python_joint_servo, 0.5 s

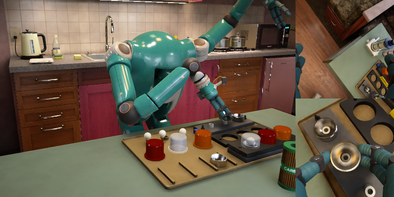R joints 72 29 -30 118 49 -93 105, 499 37 65, 34 51 -79, 83 -56 0, 43, tips 0 -30 145, 12 29 146, -12 30 147. L joints 91 130 -23 102 -72 93 -26, 397 495 431, 60 19 -78, 65 -68 34, 126, tips 0 75 145, 12 -74 147, -12 -74 147. Torso joints 377. Base. Camera 1233 -755 418, -83 49 -27, 50 86 1
right.servo_j([1.261, 0.505, -0.527, 2.059, 0.859, -1.620, 1.836])
right.gripper.move(0.043)
right.move_thumb(0.000, -0.030, 0.145)
right.move_index(0.012, 0.029, 0.146)
right.move_middle(-0.012, 0.030, 0.147)
left.servo_j([1.594, 2.271, -0.395, 1.775, -1.258, 1.631, -0.454])
left.gripper.move(0.126)
left.move_thumb(0.000, 0.075, 0.145)
left.move_index(0.012, -0.074, 0.147)
left.move_middle(-0.012, -0.074, 0.147)
torso.move(0.377)
base.move(0.000, 0.000, 0.000)

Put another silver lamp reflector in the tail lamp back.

right.servo_j([1.218, 0.504, -0.549, 2.050, 0.824, -1.579, 1.814])
right.gripper.move(0.028)
right.move_thumb(0.000, -0.024, 0.145)
right.move_index(0.012, 0.025, 0.146)
right.move_middle(-0.012, 0.026, 0.146)
